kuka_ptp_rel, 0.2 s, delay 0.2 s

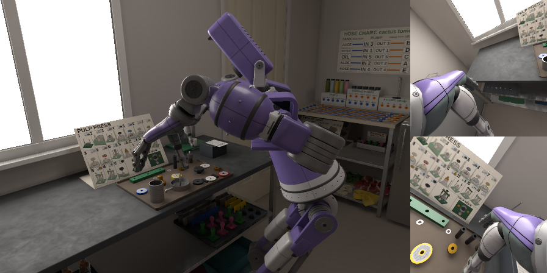R joints 132 59 -115 131 -126 90 -68, 457 -245 154, 0 -1 -100, 79 -61 0, 96, tips 16 -9 124, 21 103 125, 4 104 125, -12 103 121. L joints 115 113 -60 123 96 -78 17, 329 452 322, 0 0 -100, -100 -9 0, 96, tips 15 12 123, 21 -106 124, 4 -106 125, -13 -107 122. Torso joints 433. Base. Camera 80 1129 611, 19 -94 -29, -98 -18 -3

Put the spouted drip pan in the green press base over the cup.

R: PTP_REL {A1 -2.32, A2 -4.38, A3 -0.16, A4 0.63, A5 -3.32, A6 -2.49, A7 -1.55}
L: PTP_REL {A1 -0.03, A2 -0.02, A3 -0.05, A4 -0.03, A5 -0.03, A6 0.04, A7 -0.01}
